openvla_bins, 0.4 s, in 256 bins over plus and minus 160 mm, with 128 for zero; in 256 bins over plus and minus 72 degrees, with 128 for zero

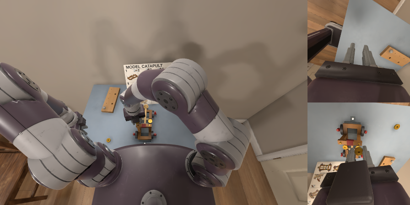R -92 101 670, 0 54 84, -97 21 -13, 25. L -373 149 660, 1 54 84, -22 -82 53, 26. Base. Head 0 57. Camera 808, 0 -54 -84

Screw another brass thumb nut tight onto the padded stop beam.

127 130 131 128 128 128 2 128 128 128 128 128 128 71 128 128 128 128 128
